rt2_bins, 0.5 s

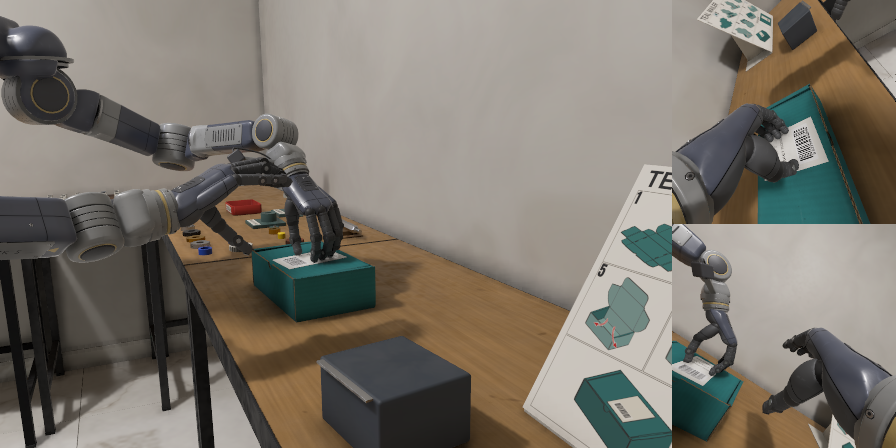R 535 28 950, 63 57 -53, 39 36 85, 93, tips 15 -8 124, 21 99 126, 4 101 125, -12 101 122, -28 100 105. L 563 216 846, 0 1 -100, -72 70 0, 44, tips 15 -17 124, 21 -76 125, 4 -76 124, -13 -77 122, -28 -79 110. Base. Camera 767 -769 1095, -15 97 -20, 99 15 -3

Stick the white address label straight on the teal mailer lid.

0 128 128 128 128 128 128 11 128 128 128 128 128 128 128 128 128 128 128 128 128 128 128 108 113 136 128 128 128 135 128 128 128 128 128 128 129 128 129 128 128 128 128 128 128 128 128 128
